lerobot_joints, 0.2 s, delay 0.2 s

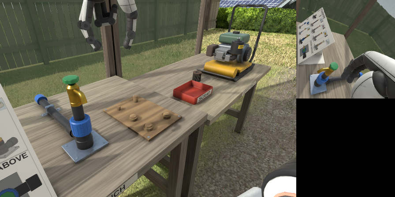R joints 0 -1 92 9 89 -99, 540 133 329, 1 0 -100, 38 93 0, 61, tips 21 26 176, 34 107 178, 9 108 178, -14 58 94, -30 56 84. Torso joints 398. Base. Camera 41 266 427, 79 -39 -48, -44 -90 0
{"j1.pos": -0.3, "j2.pos": -0.7, "j3.pos": 92.2, "j4.pos": 8.6, "j5.pos": 89.3, "j6.pos": -99.3, "grip.pos": 44, "thumb_x.pos": 21.3, "thumb_y.pos": 25.5, "thumb_z.pos": 176.2, "index_x.pos": 33.8, "index_y.pos": 107.1, "index_z.pos": 177.9, "middle_x.pos": 8.5, "middle_y.pos": 107.7, "middle_z.pos": 177.6, "ring_x.pos": -13.9, "ring_y.pos": 57.6, "ring_z.pos": 93.8, "little_x.pos": -30.2, "little_y.pos": 55.9, "little_z.pos": 84.5, "t1.pos": 397.6, "forward.pos": 0.0, "left.pos": 0.0, "turn_left.pos": 0.0}

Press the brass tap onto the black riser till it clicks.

{"done": true}
